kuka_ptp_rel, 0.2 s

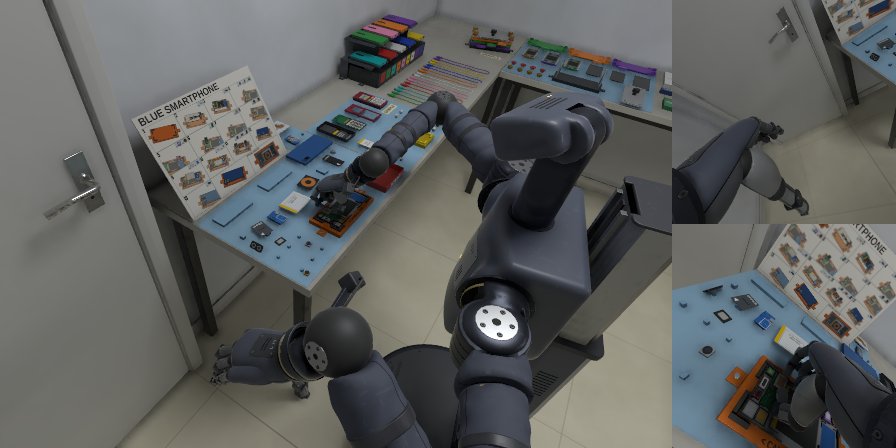R joints 95 52 -100 127 51 -76 87, 497 -167 25, 1 4 -100, 100 -9 1, 9, tips 17 30 106, 18 62 109, 7 44 65, -10 42 58, -22 41 53. L joints 85 100 -47 127 96 -87 29, 364 405 219, 0 0 -100, -100 0 0, 96, tips 15 12 123, 21 -106 124, 4 -106 125, -13 -107 122, -28 -104 102. Torso joints 542. Base. Camera 203 635 800, 23 -68 -69, -93 -37 7

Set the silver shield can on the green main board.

R: PTP_REL {A1 -0.29, A2 0.17, A3 -0.13, A4 0.03, A5 -0.40, A6 0.23, A7 0.05}
R: GRIP(0.0)
L: PTP_REL {A1 0.05, A2 -0.07, A3 0.12, A4 0.11, A5 0.01, A6 -0.14, A7 0.15}
